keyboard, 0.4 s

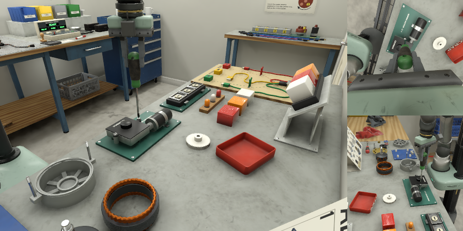R -110 182 640, 0 100 0, 100 0 -5, 31. Base. Camera 415, 0 48 88, 100 0 0

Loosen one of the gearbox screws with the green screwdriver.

> d1 f8 e1 x9
